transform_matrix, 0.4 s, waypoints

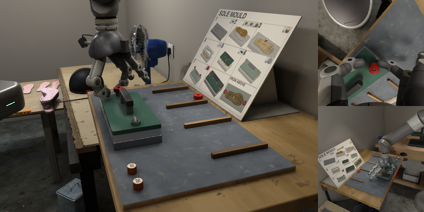R 436 200 69, 0 0 -100, 24 97 0, 30, tips 0 -27 158, 30 125 157, 0 26 160, -30 125 157. Base. Camera 821 -502 332, -31 88 -36, 95 32 -3
matrix: -0.971 0.238 -0.002 0.436 0.238 0.971 0.004 0.200 0.003 0.003 -1.000 0.069; gripper: 0.030; thumb: 0.000 -0.027 0.158; index: 0.030 0.125 0.157; middle: 0.000 0.026 0.160; ring: -0.030 0.125 0.157
base: 0.000 0.000 0.000

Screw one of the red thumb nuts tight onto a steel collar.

matrix: -0.971 0.241 -0.002 0.451 0.241 0.971 0.002 0.200 0.002 0.001 -1.000 0.069; gripper: 0.029; thumb: 0.000 -0.027 0.157; index: 0.030 0.125 0.156
